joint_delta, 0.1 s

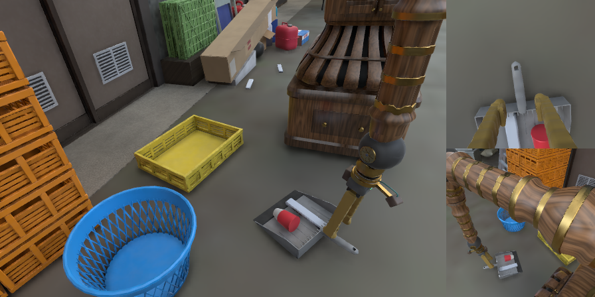R joints -6 83 94 -44 12 -12, 769 37 118, -8 -15 -98, 88 -47 0, 56. Camera 1401 -10 824, -73 -38 -57, -41 91 -8

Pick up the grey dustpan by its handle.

R503511491490498508496
